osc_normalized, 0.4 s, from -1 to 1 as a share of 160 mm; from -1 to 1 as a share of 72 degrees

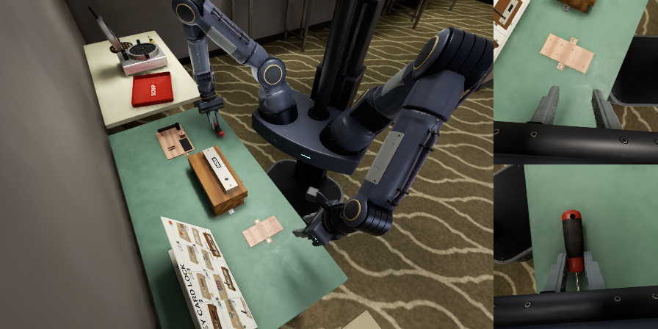R 190 -391 30, 20 39 -90, 90 -44 0, 21. L 466 193 151, -4 -50 -86, -100 6 0, 44. Base. Camera 805 263 783, -51 -40 -76, -60 80 -1

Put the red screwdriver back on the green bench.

[-0.002, -0.006, -0.018, 0.000, 0.001, -0.007, 0.98, 0.000, 0.000, 0.000, 0.000, 0.000, 0.000, 0.20, 0.000, 0.000, 0.000]
